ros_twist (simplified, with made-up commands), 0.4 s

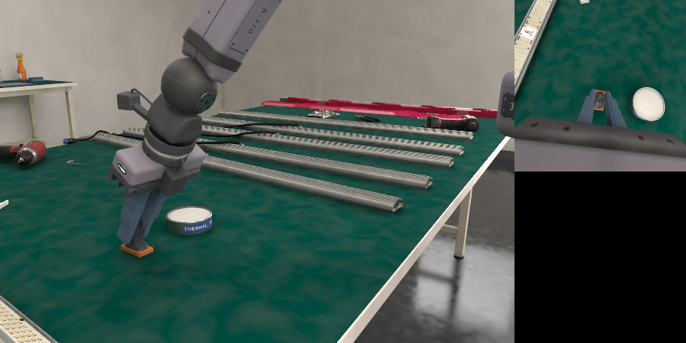R 616 -258 783, 35 -39 -85, -75 -67 0, 21. Camera 534 420 1065, -16 -95 -27, -99 17 -1

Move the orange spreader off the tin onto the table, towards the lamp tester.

twist: {linear: {x: 0.000, y: 0.000, z: -0.002}, angular: {x: 0.00, y: 0.00, z: 0.00}}
gripper: {position: 0.054}
